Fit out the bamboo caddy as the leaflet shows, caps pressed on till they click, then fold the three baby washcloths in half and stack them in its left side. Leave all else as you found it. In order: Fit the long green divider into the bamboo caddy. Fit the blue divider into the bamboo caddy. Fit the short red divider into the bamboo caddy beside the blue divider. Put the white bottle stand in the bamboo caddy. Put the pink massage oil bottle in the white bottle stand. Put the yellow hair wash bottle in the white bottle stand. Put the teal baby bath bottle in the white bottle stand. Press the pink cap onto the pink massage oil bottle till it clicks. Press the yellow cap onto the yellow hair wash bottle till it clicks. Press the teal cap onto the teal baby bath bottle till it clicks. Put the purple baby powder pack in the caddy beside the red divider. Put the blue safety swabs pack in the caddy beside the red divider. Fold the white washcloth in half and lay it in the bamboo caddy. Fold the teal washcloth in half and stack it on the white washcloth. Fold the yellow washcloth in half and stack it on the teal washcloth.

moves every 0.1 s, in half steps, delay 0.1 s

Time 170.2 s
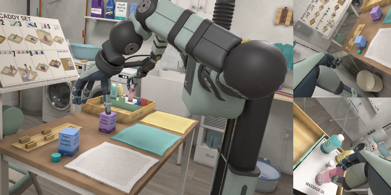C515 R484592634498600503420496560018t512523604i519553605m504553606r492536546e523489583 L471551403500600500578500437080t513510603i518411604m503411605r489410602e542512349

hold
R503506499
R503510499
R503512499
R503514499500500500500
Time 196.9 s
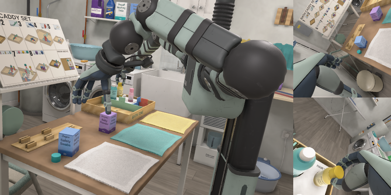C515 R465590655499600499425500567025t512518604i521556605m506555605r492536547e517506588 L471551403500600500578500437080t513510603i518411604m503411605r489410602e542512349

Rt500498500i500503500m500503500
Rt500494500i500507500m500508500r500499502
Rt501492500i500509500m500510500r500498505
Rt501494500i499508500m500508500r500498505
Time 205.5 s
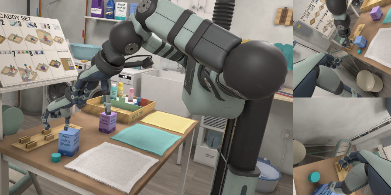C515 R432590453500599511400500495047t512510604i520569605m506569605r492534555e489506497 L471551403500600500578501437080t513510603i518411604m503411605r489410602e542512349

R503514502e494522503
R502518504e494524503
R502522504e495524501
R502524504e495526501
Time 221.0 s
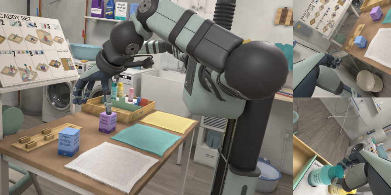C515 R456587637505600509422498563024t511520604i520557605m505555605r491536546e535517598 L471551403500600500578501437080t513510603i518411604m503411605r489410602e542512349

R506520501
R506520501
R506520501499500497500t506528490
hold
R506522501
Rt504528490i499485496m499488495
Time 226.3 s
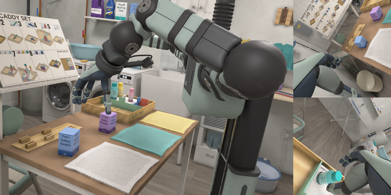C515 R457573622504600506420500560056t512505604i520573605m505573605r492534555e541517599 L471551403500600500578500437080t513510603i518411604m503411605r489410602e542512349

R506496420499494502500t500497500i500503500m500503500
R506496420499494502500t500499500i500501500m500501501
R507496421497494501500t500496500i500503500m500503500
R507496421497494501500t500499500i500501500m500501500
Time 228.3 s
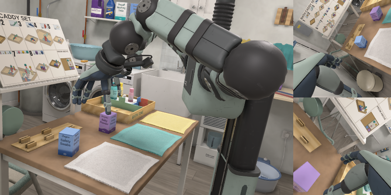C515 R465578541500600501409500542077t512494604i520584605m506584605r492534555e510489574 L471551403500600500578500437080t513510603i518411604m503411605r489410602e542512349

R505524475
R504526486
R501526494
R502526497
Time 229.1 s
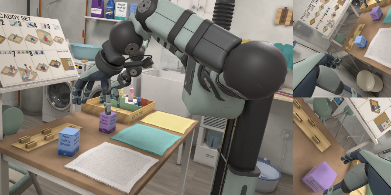C515 R466589533500600500409500541078t512494604i520585605m506584605r492534555e499493564 L471551403500600500578500437080t513510603i518411604m503411605r489410602e542512349

R503506499
hold
hold
hold
hold
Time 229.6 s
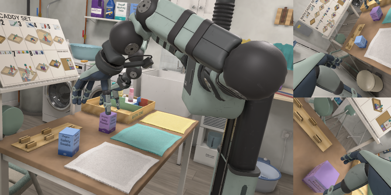C515 R466590533500600500409500541078t512494604i520585605m506584605r492534555e498494563 L471551403500600500578501437080t513510603i518411604m503411605r489410602e542512349

R501500503
hold
R502500504
hold
hold
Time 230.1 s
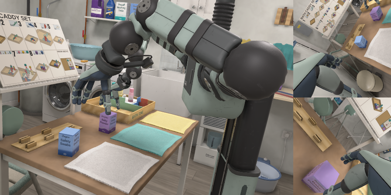C515 R465591533500600500409500541078t512494604i520585605m506584605r492534555e498494564 L471551403500600500578500437080t513510603i518411604m503411605r489410602e542512349

hold
R502504501
R502510501t500501500i500499500
R502514501500498500500
R502516501m500499500
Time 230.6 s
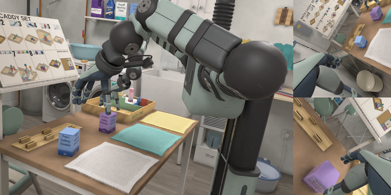C515 R465592533500600500409500540077t512495604i520584605m506584605r492534555e497495564 L471551403500600500578501437080t513510603i518411604m503411605r489410602e542512349

R502518501
R502520501t500501500i500499500
R503522499
R502522501t500501500i500499500m500499500
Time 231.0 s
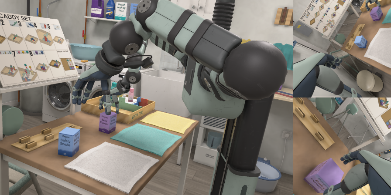C515 R465596533500600500408500540075t512496604i520583605m506584605r492534555e496498563 L471551403500600500578500437080t513510603i518411604m503411605r489410602e542512349

R502522501
R502522501t500501500i500499500m500499500
R502520501e494522503
R502516501m500499500
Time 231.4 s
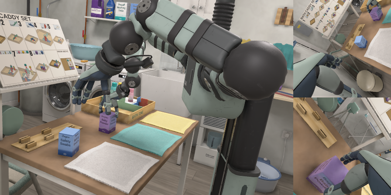C515 R465601533500600500408500540073t512497604i520582605m506583605r492534555e493501562 L471551403500600500578500437080t513510603i518411604m503411605r489410602e542512349

R502514501
R502510501
hold
hold
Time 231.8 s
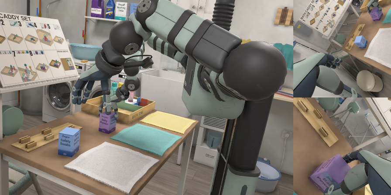C515 R465604533500600500408500540072t512497604i520581605m506582605r492534555e492505562 L471551403500600500578501437080t513510603i518411604m503411605r489410602e542512349

hold
R502500501t500504500i500496500m500496500
Rt500505500i500494500m500495500
Rt500505500m500495500
Rt500505500i500494500m500495500
Rt500505500i500494500m500495500
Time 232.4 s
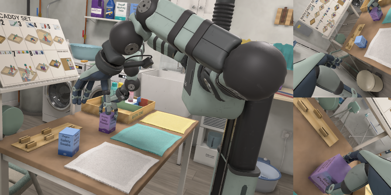C515 R465604533500600500408500540062t512502604i520576605m506577605r492534555e492505562 L471551403500600500578500437080t513510603i518411604m503411605r489410602e542512349

Rt500505500i500494500m500495500
Rt500505500i500494500m500495500
Rt500499500i500499500m500495500
Rt500501500m500500501
Rt501510500i500496500m500497500r500500499
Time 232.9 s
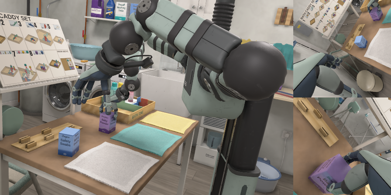C515 R465604533500600500408500540054t512505604i520571605m505571605r492534555e492505562 L471551403500600500578500437080t513510603i518411604m503411605r489410602e542512349

Rt501520499i499491500m500493499r500500497
Rt502525497i499488499m499489498
Ri499488499
Rt501524496i499487498m500488497r500500498
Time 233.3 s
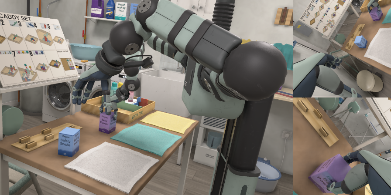C515 R465604533500600500408500540051t513507605i520570605m505571605r492534553e492505562 L471551403500600500578501437080t513510603i518411604m503411605r489410602e542512349

Rr500500498
Rr500500498
hold
Ri499488499r500500498e498488492
R503498499e493468468
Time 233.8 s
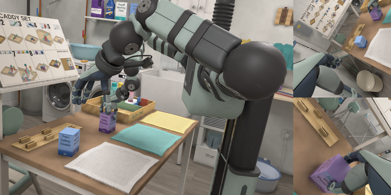C515 R465604533500600500408500540050t512507605i520570605m506570605r492534550e492505562 L471551403500600500578500437080t513510603i518411604m503411605r489410602e542512349

R503498499500498500500e491456448
Rm499489498r500501498e492454439
Re495458434
R502498501e496464428
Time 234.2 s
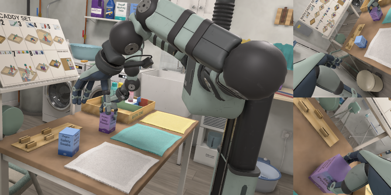C515 R465604533500600500408500539050t512508605i520570605m505570605r492534548e491497552 L471551403500600500578500437080t513510603i518411604m503411605r489410602e542512349

Re498468425
Ri499487499r500501499e497474422
R502498501e501480419
Re503486416
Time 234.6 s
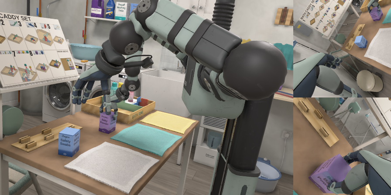C515 R465604533500600500408500539050t512508605i520570605m505570605r492535547e490490536 L471551403500600500578500437080t513510603i518411604m503411605r489410602e542512349

Re506492415
Re508500416
R502498501e509506417
R502492501e512498449
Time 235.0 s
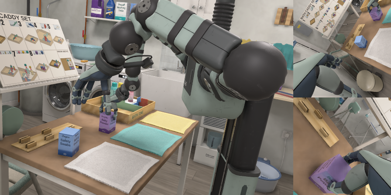C515 R465604533500600500408500539050t512508605i520570605m505570605r492536547e491488517 L471551403500600500578500437080t513510603i518411604m503411605r489410602e542512349

R502482504e511484493
R503470506e515470514
R503462506
R504454505
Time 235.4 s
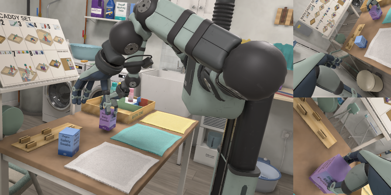C515 R465600534500600500408500539050t512508605i520570605m505570605r492536547e494485512 L471551403500600500578500437080t513510603i518411604m503411605r489410602e542512349

R504448505
R504446505
R503448506
R506448510
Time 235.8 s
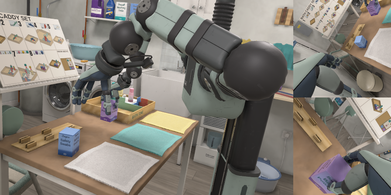C515 R466589534500600500408500539050t512508605i520570605m505570605r492536547e502475515 L471551403500600500578501437080t513510603i518411604m503411605r489410602e542512349

R509450517
R514458531
R522468550
R528482563
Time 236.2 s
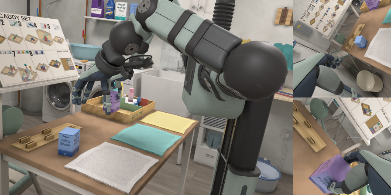C515 R468579539500600500408500539050t512508605i520570605m505570605r492536547e511466520 L471551403500600500578501437080t513510603i518411604m503411605r489410602e542512349

R531492569500502500500
R533496570
R533496570
R534496569
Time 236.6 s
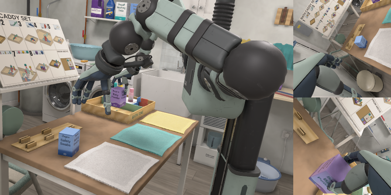C515 R474577554500600500408500540050t512508605i520570605m505570605r492536547e517463537 L471551403500600500578500437080t513510603i518411604m503411605r489410602e542512349

R534498569e541502573
R534498569e532504549
R534498569e520502528
R532496568e511504521
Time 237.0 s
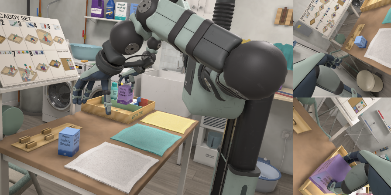C515 R481577568500600500408500540050t512508605i520570605m505570605r492536547e525463552 L471551403500600500578500437080t513510603i518411604m503411605r489410602e542512349

R532496568e506506517
R532496568e500508516
R534498569e491510515
R534496569e486514515
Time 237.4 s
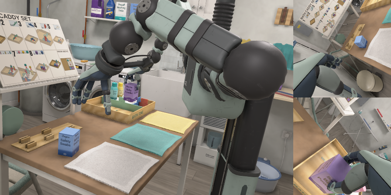C515 R487577583500600500408500540050t512508605i520570605m505570605r492536547e527464557 L471551403500600500578500437080t513510603i518411604m503411605r489410602e542512349

R532498568e481518517
R532498568e479520520
R532496568e478524522
R533496566500502500500e491522527
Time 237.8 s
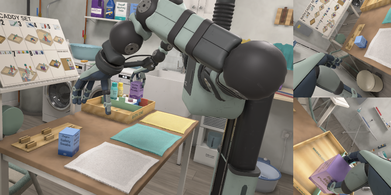C515 R494576598500600500408500540050t512508605i520570605m505570605r492536547e524468561 L471551403500600500578500437080t513510603i518411604m503411605r489410602e542512349

R533496566e501520533
R534496569e497526536
R532498568e502526536
R531498565
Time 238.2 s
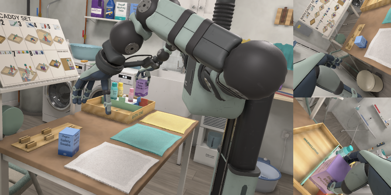C515 R501576613500600500409500541050t512508605i520570605m505570605r492536547e523473568 L471551403500600500578501437080t513510603i518411604m503411605r489410602e542512349

R533496566
R532498561
R526500550
R519502539
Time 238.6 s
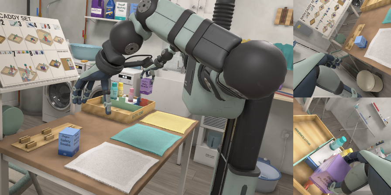C515 R507576627500600500409500541050t512508605i520570605m505570605r492536547e528478577 L471551403500600500578500437080t513510603i518411604m503411605r489410602e542512349

R513504529e501520517
R511508521e494522515
R510512518501500498500e494522515
R510512515e498518515
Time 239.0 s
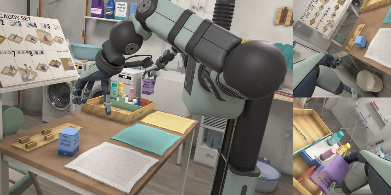C515 R510578633500600500409500541050t512508605i520570605m505570605r492536547e529482581 L471551403500600500578500437080t513510603i518411604m503411605r489410602e542512349

R508514510
R504514505
R502514501
R501512498
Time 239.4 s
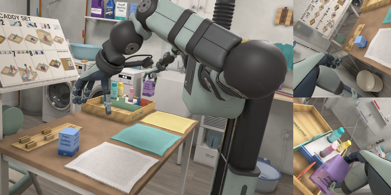C515 R511581636501600500409500541050t512508605i520570605m505570605r492536547e529486584 L471551403500600500578500437080t513510603i518411604m503411605r489410602e542512349

R503508499
R504504498
hold
hold
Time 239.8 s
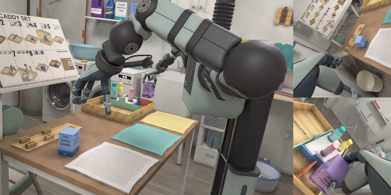C515 R511584635500600500409500541050t512508605i520570605m505570605r492536547e529487585 L471551403500600500578500437080t513510603i518411604m503411605r489410602e542512349

hold
hold
hold
R502496497
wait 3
R501500498
R501502498499500502500
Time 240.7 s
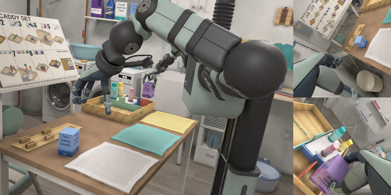C515 R511583635501600500409500541050t512508605i520570605m505570605r492536547e529487585 L471551403500600500578500437080t513510603i518411604m503411605r489410602e542512349

R502504497
R500506496501502503500
R500508496
R500508496
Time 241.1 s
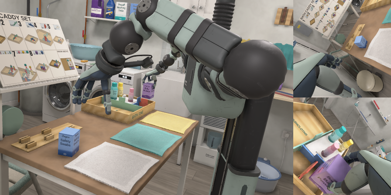C515 R510585635499600500409499541050t512508605i520570605m505570605r492536547e529487585 L471551403500600500578500437080t513510603i518411604m503411605r489410602e542512349

R500508496
R501510498499500502500
R503510499
R503508499
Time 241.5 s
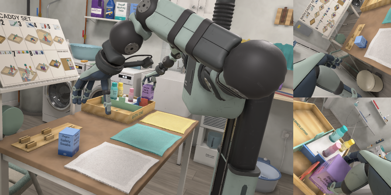C515 R510587634499600500409499542050t512508605i520570605m505570605r492536547e529489586 L471551403500600500578500437080t513510603i518411604m503411605r489410602e542512349

R503508499
R501510498
R501510498
R503508499
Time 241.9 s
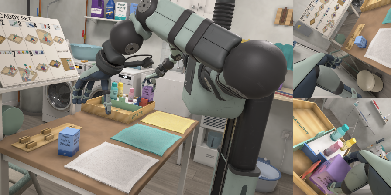C515 R510590634498600500409499542050t512508605i520570605m505570605r492536547e530491588 L471551403500600500578500437080t513510603i518411604m503411605r489410602e542512349

R503508499
R503510499
R503510499
R501508498
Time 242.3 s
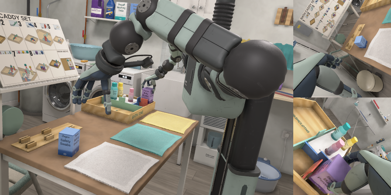C515 R510592634498600500409499542050t512508605i520570605m505570605r492536547e530492589 L471551403500600500578500437080t513510603i518411604m503411605r489410602e542512349

R501508498
R501510498
R503510499
R503508499
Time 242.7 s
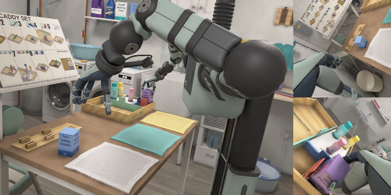C515 R510595634498600499409499542050t512508605i520570605m505570605r492536547e530494590 L471551403500600500578500437080t513510603i518411604m503411605r489410602e542512349

R501508498
R501508498
R503510499
R504510498
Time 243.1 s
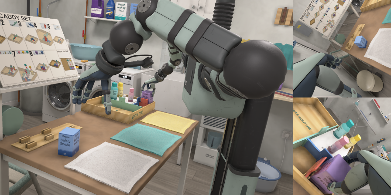C515 R510597634498600500409499542050t512508605i520570605m505570605r492536547e531495591 L471551403500600500578500437080t513510603i518411604m503411605r489410602e542512349

R502508497
R501508498
R503510499
R503510499
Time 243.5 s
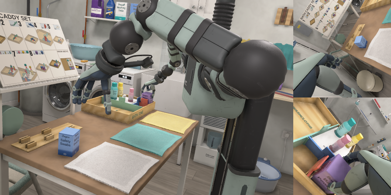C515 R510600634498600500409499542050t512508605i520570605m505570605r492536547e531497591 L471551403500600500578500437080t513510603i518411604m503411605r489410602e542512349

R501508498
R501508498
R503508499
R503504499
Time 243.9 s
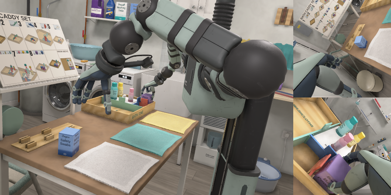C515 R510602634498600500409499542050t512508605i520570605m505570605r492536547e532499592 L471551403500600500578500437080t513510603i518411604m503411605r489410602e542512349

R503498499
hold
R501498498
hold
hold
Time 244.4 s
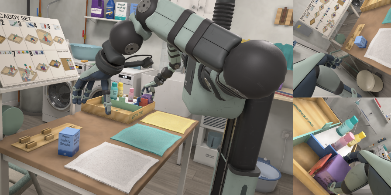C515 R510603634499600500409499542050t512508605i520570605m505570605r492536547e532499593 L471551403500600500578500437080t513510603i518411604m503411605r489410602e542512349

hold
Rt502523497i499488499m500489498r500501500
Rt501511499i499494499m500495499
Rt500499500i500501500m499500500r500499500
Rm500501500r500499500
hold
Rt500501500i500501500m500501500
Rt500499500i500501500m500501500
Rt500495500i500505500m500505500r500500501
Rt501491500i500508500m500508500r500499504
Ri500508500m500508500
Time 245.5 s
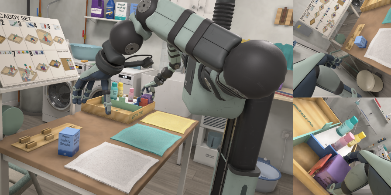C515 R510603634498600500409499542057t512504604i520574605m505574605r492535547e532499593 L471551403500600500578500437080t513510603i518411604m503411605r489410602e542512349

Rt501496500r500499505
Rr500499505
hold
Rr500500503
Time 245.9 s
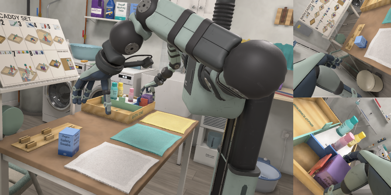C515 R510603634498600500409499542072t513496604i520581605m505581605r492534553e532499593 L471551403500600500578500437080t513510603i518411604m503411605r489410602e542512349

hold
hold
R503490499
R503480499
R501472498
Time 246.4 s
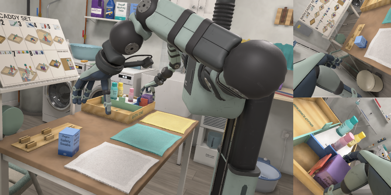C515 R510602634498600500409499542072t513497605i520581605m505581605r492534555e531499592 L471551403500600500578500437080t513510603i518411604m503411605r489410602e542512349

R502466497501500498500i500501500m500501500
R502458497
R501454498
R499454495
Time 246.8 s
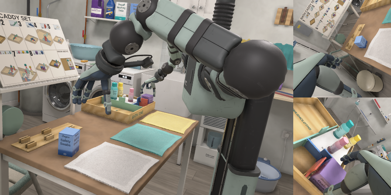C515 R510595634499600500409499542073t513497605i520582605m505582605r492534556e530494589 L471551403500600500578500437080t513510603i518411604m503411605r489410602e542512349

R494456490t500499500
R486456480501500498500
R475458467501498498500m500501500
R464466455
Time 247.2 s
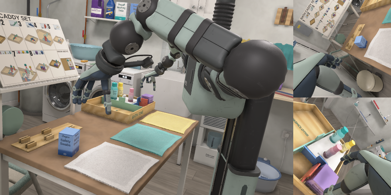C515 R508585632500600500409499542074t513496604i520582605m505582605r492534556e527487584 L471551403500600500578500437080t513510603i518411604m503411605r489410602e542512349

R457474447500498500500i500501500
R453480442500496500500
R453482442
R455482443498498499500
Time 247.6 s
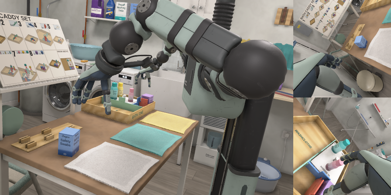C515 R499579621500600501408500540075t513496604i520583605m505583605r492534556e520480574 L471551403500600500578500437080t513510603i518411604m503411605r489410602e542512349

R453482442m500501500
R454484440499496502500
R455486439
R456490437500496500500
